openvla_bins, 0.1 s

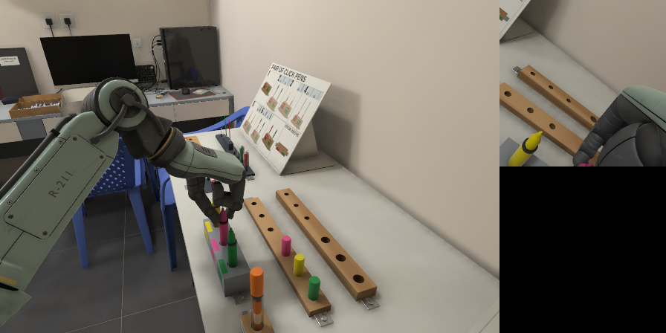R -51 87 570, 10 88 47, 94 -23 24, 0, tips 18 42 148, 22 69 150, 8 54 75, -14 52 67. Camera 450, -2 -89 -45

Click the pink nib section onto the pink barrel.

128 129 128 128 128 128 0 127 126 128 128 131 129 128 128 128 128 128 128
